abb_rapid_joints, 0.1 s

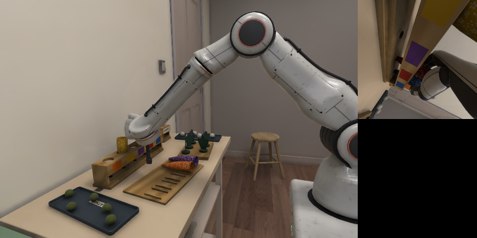R joints -9 37 97 -125 70 32, 770 -149 869, 6 -98 -20, 100 7 -3, 37, tips 21 37 177, 34 95 178, 9 96 178, -14 60 79, -31 59 72. Torso joints 356. Base. Camera 227 621 1103, 44 -88 -19, -90 -44 -4
MoveAbsJ [-8.9,36.7,97.0,-125.4,70.0,31.8], vmax, fine, tool0;
g_MoveTo 37.1;
Set_thumb [20.6,37.0,176.7];
Set_index [33.6,94.6,177.6];
Set_middle [8.5,96.1,178.1];
Set_ring [-14.2,60.4,79.5];
Set_little [-31.0,59.3,72.2];
Set_torso [356.3];
Set_base [0.0,0.0,0.0];

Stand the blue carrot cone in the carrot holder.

MoveAbsJ [-9.3,34.9,93.6,-119.4,71.3,28.4], vmax, fine, tool0;
g_MoveTo 51.6;
Set_thumb [20.6,28.0,176.7];
Set_index [33.6,103.6,177.6];
Set_middle [8.5,104.1,178.1];
Set_ring [-14.2,56.4,83.5];
Set_little [-31.0,58.3,74.2];
